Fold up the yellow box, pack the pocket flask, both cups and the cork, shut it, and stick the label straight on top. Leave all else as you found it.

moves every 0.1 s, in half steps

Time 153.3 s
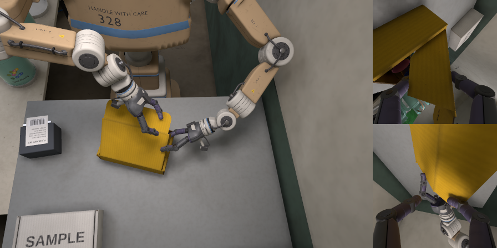C569 R495681315552580470519524595047t500466646i500530646e406608337 L502706305413540472493433426047t500534645i500470645e589651371

R498570513
R495570493
R489564473i500505502
R488552464500500500500t500501500i500502502
R489534471510500498500i500502502e493526495
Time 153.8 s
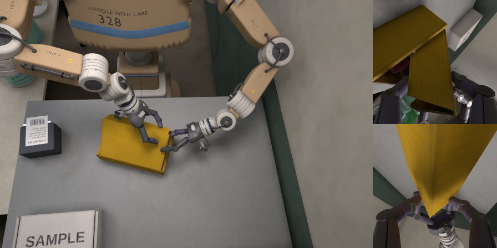C569 R494696311552580471519522596051t500467646i500534647e406619335 L502706305413540472493433426046t500534645i500471645e589651371

R491518483519500495500
R494508489525500494500t500501500i500497500
R494506491526500496500t500502499i500496499
R495504495516500497500t500506499i500489498
R496502499506500499500
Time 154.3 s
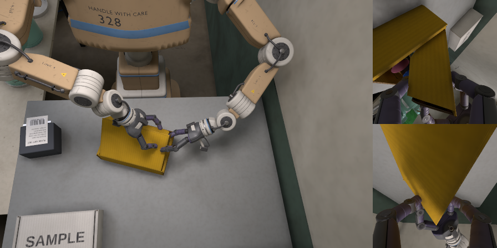C569 R494698309556582486519503598052t500468646i500537647e404623334 L502705305413540472493433426046t500533645i500471645e589651371

hold
Ri500488498
hold
Lt500486497i500514498
Lt500495499i500505500
Lt500501500i500499500
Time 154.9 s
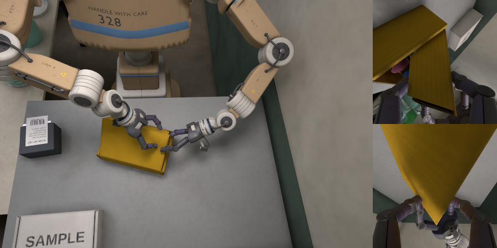C569 R494698309556582486519503598051t500468646i500536647e404623334 L502705305413540472493433426047t500534645i500470645e589651371

Lt500503500i500497500
Lt500504500i500496500
Lt500515500i500483500
Lt500513500i500481500
Lt500508501i500487501
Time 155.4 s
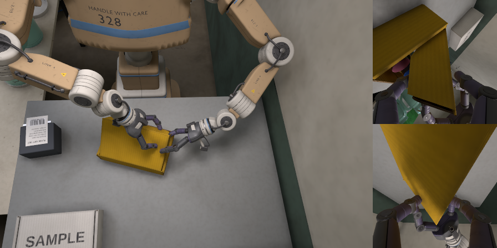C569 R494698309556582486519503598051t500468646i500536647e404623334 L502705305413541472492433426075t500547646i500456646e589651370

Li500496500
hold
L504496501i500501500
L535496494
R496504503498502502500 L566494484
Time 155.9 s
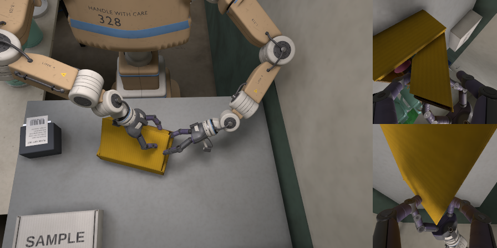C569 R494698309556582486520503598051t500468646i500535647e404623334 L507705304413541473492433426081t500549646i500451646e590650371

R502514510489504504500 L565478477
R505524517479508506500 L544462472504500497500t500495500
R504532524469506507500 L525466479518502487500t500489499
R504538524463504508500 L512480490536502473500
R502542522463502508500 L507486495545502466500t500492500
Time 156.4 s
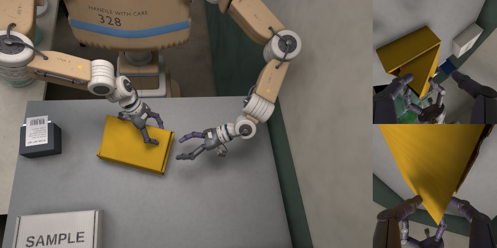C569 R495704313551580467523525594048t500469646i500534646e409625335 L516700299417551479486444418072t500540646i500451646e589641367

R502542522463500508500t500503499i500493499 L508486497546500462500t500489500
R501534516473500507500t500501500i500498500 L508486497544498460500t500489500
R500524514485500505500t500499500i500501500 L506486497543498458500t500488500
R500514510498500500500t500498500i500503500e513506504 L506488499541496456500t500488500
R500508510508500499500t500499500i500500499 L506488499537494455500t500499500i500505501
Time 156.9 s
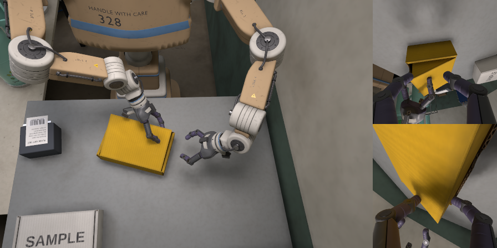C569 R496712317547574453521543588056t500466646i500538647e417630336 L520698298444582507476492403054t500522646i500452646e568624352

R499502508519500495500t500498500i500501500 L502488500521496470500t500496498i500515500
R500500510529500493500t500495500i500504500 Lt500496500i500511500
R500498510535500492500t500494500i500503500 Lt500496501i500512500
R502498510537500492500t500495500 Lt500497501i500512500
R499504506539500491500t500497500 Li500512500
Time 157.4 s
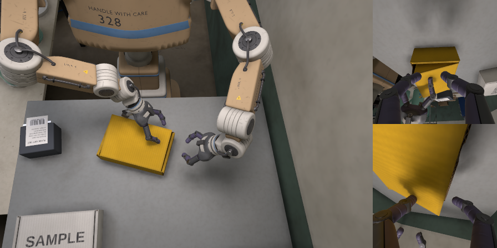C569 R497712319552581473524516596066t500458646i500540646e411630335 L521697298451587511477500403033t500519646i500469647e556621348

R499510504539500491500 Li500512500
R498518502535500492500t500500501 Li500512500
R496524503525498494500t500501501 Lt500493498i500508498
R496518503513500496500 Lt500499500i500504500
R496500503506500499500t500502500 Lt500496499i500506498
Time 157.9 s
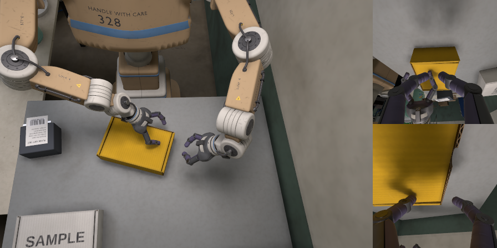C569 R497716320557582491524494597067t500457646i500540646e407636334 L520697298451587511476500403017t500515645i500482646e556621348

R489462508t500502500 Lt500493497i500513496
R477422508t500503500 Lt500503501i500501501
R457406511e450436494 Li500497502
R444422514t500501500e441442500
R459452511
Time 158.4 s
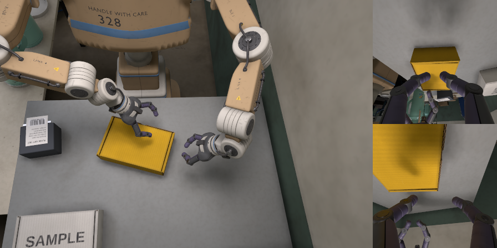C569 R488699322557582492524493597064t500460646i500540646e397625334 L520697298451587511476500403017t500517646i500484646e556621348

R483480505
hold
hold
hold
hold
L497496507
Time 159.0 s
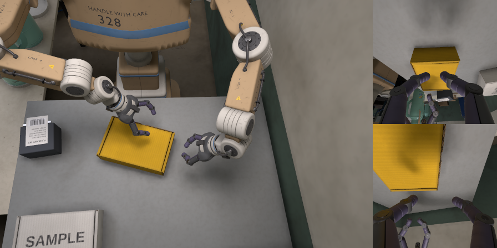C569 R487698323557582492523493597064t500460646i500540646e395623334 L520697298451587511476500403018t500518646i500483647e556621348

L497496509
hold
hold
hold
B499503496
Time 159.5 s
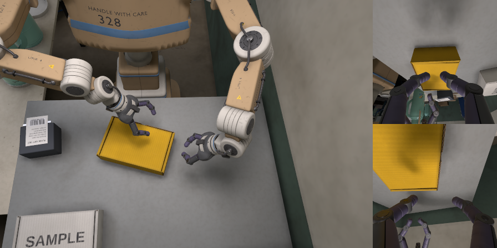C569 R487698323557582492523493597064t500460646i500540646e395623334 L520697298451587511477500403018t500518646i500483647e557620348

B497512484
B495524467
B492535452
B491543440
B490548434
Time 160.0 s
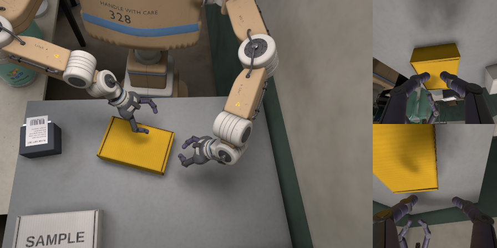C569 R488698325555582485536493593064t500460646i500540646e399623348 L518697296453587518464500407018t500518646i500483647e561620341

B490550432
B490547436
B492539447
B494529460
B496517477
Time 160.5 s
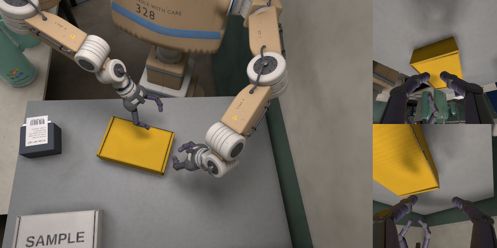C569 R490698328550582474555493583064t500460646i500540646e407623369 L513697294458586527445500417018t500518646i500483647e564621328

hold
R497496505
hold
hold
hold
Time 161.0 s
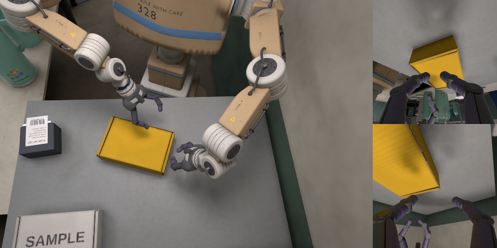C569 R490698328550582473556493582064t500460646i500540646e408623371 L512697294459587528444500417018t500518646i500483647e564621327

hold
hold
hold
R455504508t500511500i500489501
R411510513496498501500t500512500i500488501
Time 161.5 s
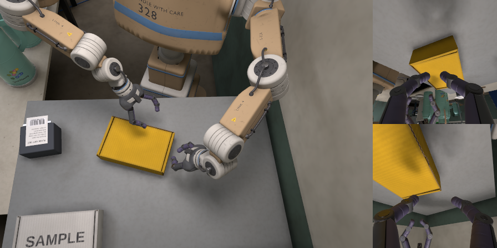C569 R484699328550582473556493582054t500465646i500536647e405623372 L513697293458587528444500417018t500518646i500483647e564620327

R389514515482492503500t500512500i500488500
R391514517469484509500t500513500i500487500
R392514519462480513500t500512500i500487500e413510570
R395514516462480513500t500505498i500492498
R393514516460480515500t500504500i500496500
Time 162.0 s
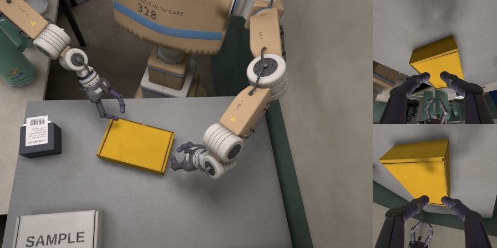C569 R455703332548576456542523588022t500481646i500519646e381626390 L512697294458587528444500417018t500518646i500483647e564620327

R393516516460482517500t500506499i500493498
R393514516461482519500t500512497i500485495
R393516516461482521500t500502499i500496499
R393516514461484523500t500496501i500504502
R395514514462486525500e472514586
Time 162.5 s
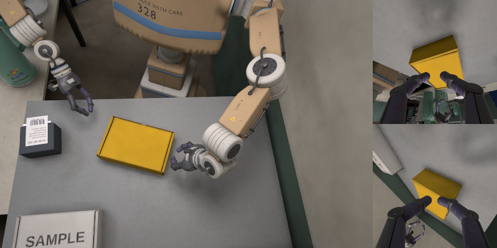C569 R426707336543566438522559578013t500485645i500514646e367634416 L512697294458587528444500417018t500518646i500483647e564621327

R395514514462486525500i500505502
R395514514460486527500
R395516516460488529500
R395514516464488528500
R397514514472492523500
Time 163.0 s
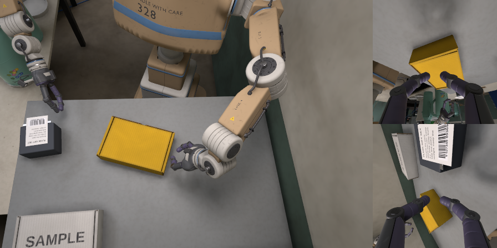C569 R398712339537553423496583555017t500483646i500517647e363637435 L512697294459587528444500417018t500518646i500483647e564621327

R395514514479494518500
R395512514488498510500
R403510513
R442504506
R480500503
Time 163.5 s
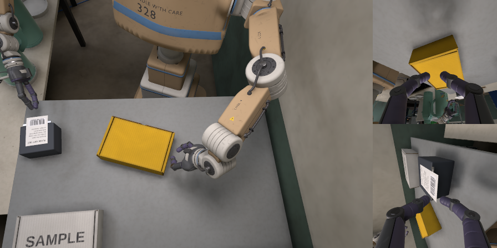C569 R375715342535549420490587549017t500483646i500517647e364639438 L512697294459587528444500417018t500518646i500483647e564621327

hold
hold
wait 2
R504496499
R508496499
hold
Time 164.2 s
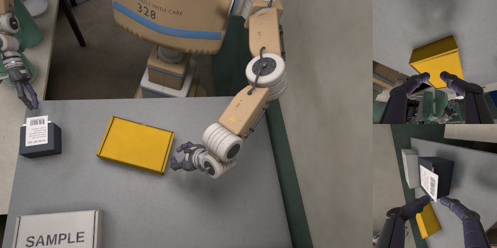C569 R376715342534549420490587549017t500483646i500517647e364639438 L512697294459587528444500417018t500518646i500483647e564621327

hold
hold
R505508491
R507520481
R508522474
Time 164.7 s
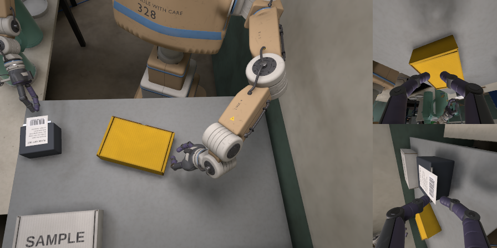C569 R376717340535549420490587549017t500483646i500517647e364641434 L512697294459587528444500417018t500518646i500483647e564621327

R509518472
R511508468
R511500470500502502500
R507498481
hold
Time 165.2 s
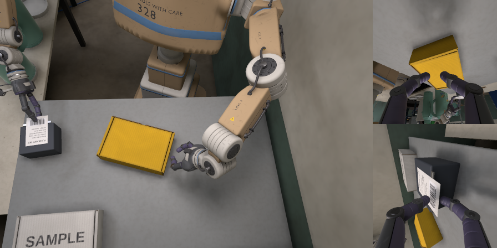C569 R378720332534549420490587549017t500483646i500517647e365644427 L512697294459587528444500417018t500518646i500483647e564621327

hold
Rt500505500i500495500
hold
Rt500505500i500495500
Rt500505500i500495500
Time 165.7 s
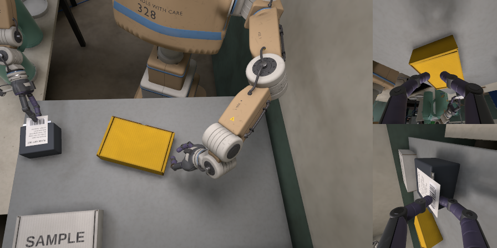C569 R378720332534549420490587549008t500488646i500512647e365644427 L512697294459587528444500417018t500518646i500483647e564621327

Rt500505500i500495500
Rt500505500i500495500
Rt500505500i500494500
Rt500501499i500497498
Rt500504498i500492496
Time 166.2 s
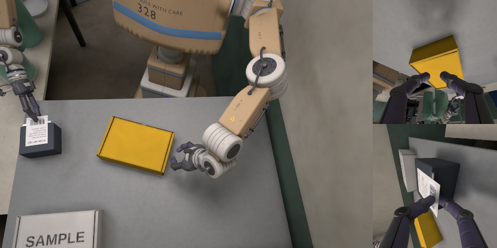C569 R378720332534549420490587549000t500492646i500508647e365644427 L512697294459587528444500417018t500518646i500483647e564621327

Rt500505497i500490495
R502494502t500506497i500492496
R504484499t500507497i500492496
R503468495
R506448489
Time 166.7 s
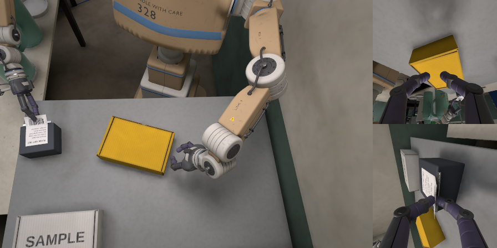C569 R378716331534549420490586549000t500493645i500506646e365642428 L512697294459587528444500417018t500518646i500483647e564621327

R505432485
R507426481
R507430481
R506454487
hold
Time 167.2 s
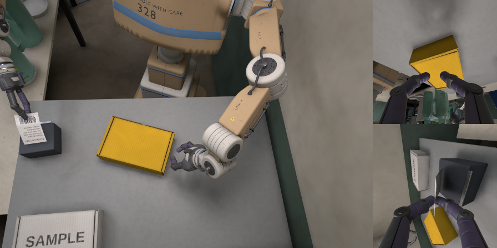C569 R379702326534549420490587549000t500493645i500506646e364636431 L512697294459587528444500417018t500518646i500483647e564621327

hold
hold
R546494496500506500500 Lt500497499i500504499
R590490491500514500500 Lt500492497i500510496
R612488489500516500500e503500473 Lt500496499i500504499
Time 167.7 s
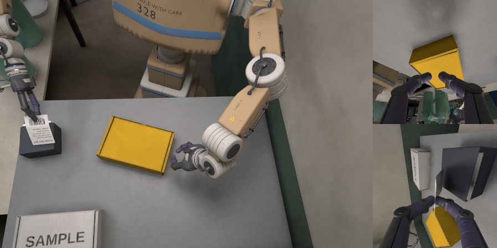C569 R388701325530550418492586550000t500493645i500506646e364636431 L512697294459587528444500417011t500515645i500487646e564621327

R609488487502516500500 Lt500501501i500498501
R609488487500516500500
R607492487500518500500
R607490487500518500500
R605490488500516502500e533514409
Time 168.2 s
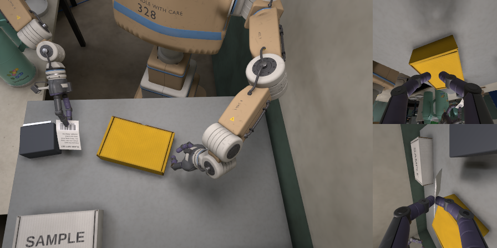C569 R419699320516550415501586551000t500493645i500506646e367639417 L512697294459587528444500417014t500515646i500485646e564621327

R607490487500516502500
R605490488500518500500
R605492488500518500500
R607492487498516500500
R609490487498516502500
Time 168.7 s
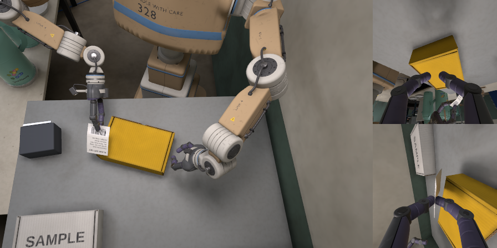C569 R447698316503550413508586550000t500493645i500506646e382644391 L512697294459587528444500417014t500515646i500485646e564620327

R607488487498516500500
R599490487498514500500i500493498
R598494489
R590506493
R579522497 L493500505500496500500t500501500i500499500
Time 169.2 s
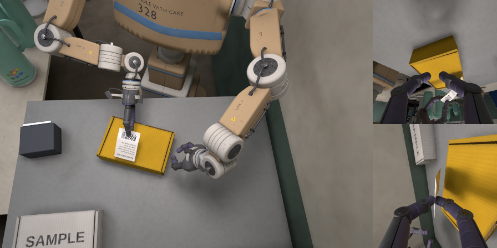C569 R470698313497550413512586549000t500493645i500506646e409665380 L513697294458587528444500417014t500515646i500485646e564620327

R548530508500500500500 L457512508500480500500
R518530519504500499500 L418524508500460498500
R504530524513500496500 L398530510500452498500
R504528524521500492500 L402528509500456500500
R504530522525500494500 L440516506500474502500
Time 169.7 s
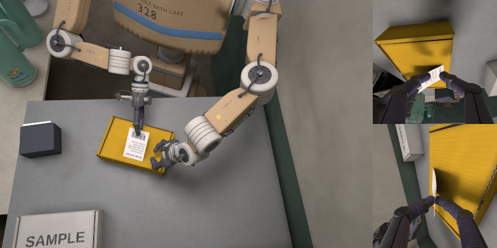C569 R477707317498559419515580558000t500493646i500506646e415671381 L491704295452587514474501404016t500516646i500484646e561628327

R503528520524500496500 L476504504
R500518514516500497500
L503496504
hold
L501496504500498500500
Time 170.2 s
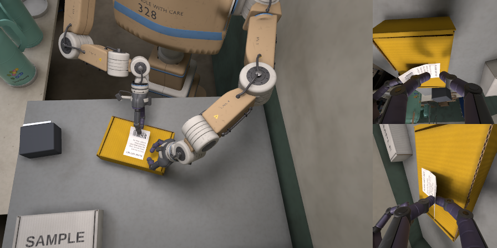C569 R478711319499566425516574565000t500493646i500506646e419681389 L490704294452587513476500403016t500516646i500484646e560629327

hold
hold
hold
hold
R498498502 L500498502
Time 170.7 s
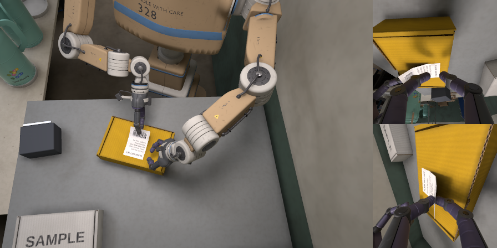C569 R478711319499566425516574565000t500493646i500506646e419681388 L490704294451587512476501403016t500516646i500484646e560629327

L502498502
hold
R498496502
hold
hold
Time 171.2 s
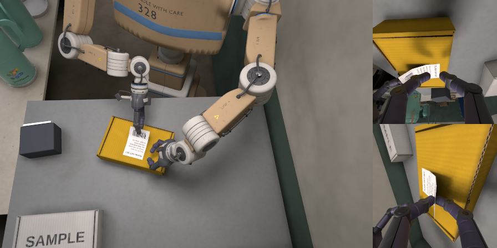C569 R477711319499566425516574565000t500493646i500506646e419681389 L490704294451587512476501403016t500516646i500484646e560629327

hold
hold
Re490502504
hold
R501498504508500497500 L481504518
R502502502519500495500 L451516535
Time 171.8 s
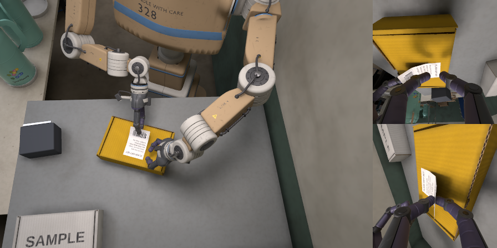C569 R478711319500569428517571568000t500493646i500506646e420683391 L488705296452587512476501403016t500516646i500484646e559630327

R500508502529500493500 L439532545
R498510502535500492500e604546547 L441548547
R499508504527500493500 L463546533
L484532515498500500500
L497520505
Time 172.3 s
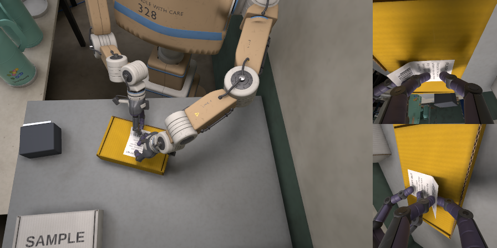C569 R478714320504583444520554582000t500493645i500506646e439693401 L477716303452587512476500403016t500516646i500484646e552637329

L501518504
L503516504
Rt500507497
Li500500501
Ri500491496 Lt500502501
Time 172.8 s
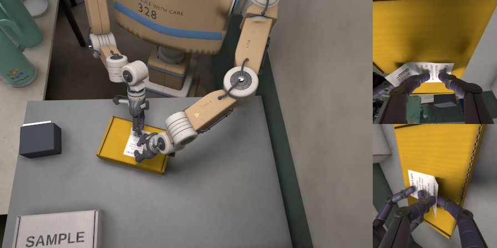C569 R478714320504583444520554581000t500495645i500507647e438693400 L477716303451586512476499403014t500514645i500484646e552638330

R501494504 Lt500503502
Lt500504502
hold
hold
Lt500505502i500500501
hold
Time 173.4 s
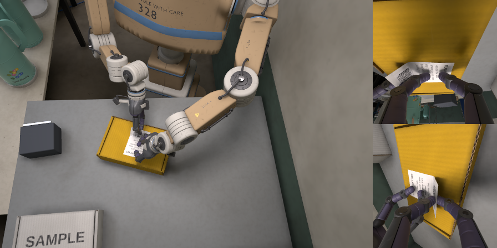C569 R478714320504583444520554581000t500495645i500507647e438693400 L477716303451586512476499403014t500515645i500484646e552638329

Rt500503499i500495498
Rt500499500i500501500 Lt500505503
Rt500498500i500503500 Lt500506503
Rt500495500i500505500
Rt500491500i500509499
Ri500508498 Lt500507503
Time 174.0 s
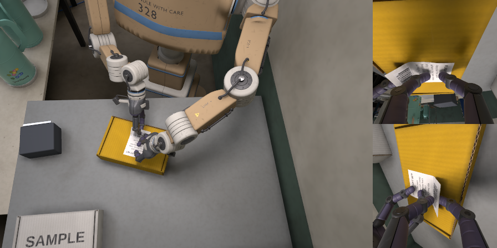C569 R478714320504583444520555581007t500489645i500513648e438693400 L477716303451586511476499403014t500515645i500484647e552638329

Rt500495501i500507498
hold
Rt500499501 Lt500508503
Rt500499500i500502499
R501496508 Lt500509503i500499501
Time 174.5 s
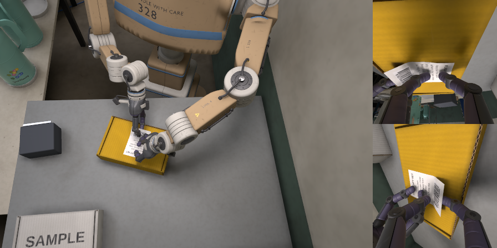C569 R478714320504582444520555581017t500484646i500518647e438693400 L477716303451586511476499403014t500515646i500484647e552638329

R502496514i500501499
R503494518i500500499
R503494520 Lt500509503
R505494517 Lt500510503
R504494513
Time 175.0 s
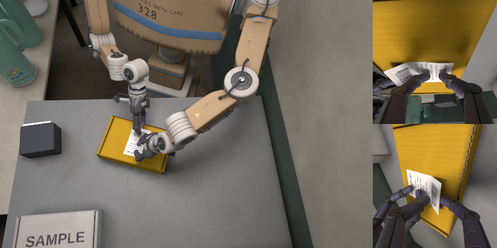C569 R478714322504582443520555581015t500483646i500516646e438694402 L477716303451586512476500403014t500515645i500484647e552638329

Ri500502500 Li500499500
Ri500499501 Lt500510503
hold
R498498500 Lt500510504
R493492507 Lt500511504
